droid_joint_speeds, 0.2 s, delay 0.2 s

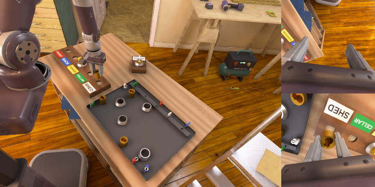R joints 31 35 41 96 -1 9 -8, 341 -356 924, -1 0 -100, 35 93 0, 34. L joints -24 10 25 115 0 30 25, 346 59 1100, 0 0 -100, 0 100 0, 94. Torso joints 852. Base. Camera -358 -466 1555, 64 -13 -76, -11 -99 7

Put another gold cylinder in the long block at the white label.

[-0.02, 0.02, 0.01, -0.01, -0.20, -0.04, 0.20, 0.76, 0.00, 0.00, 0.00, 0.00, 0.00, 0.00, 0.00, 0.00, 0.000, 0.000, 0.000, 0.00]
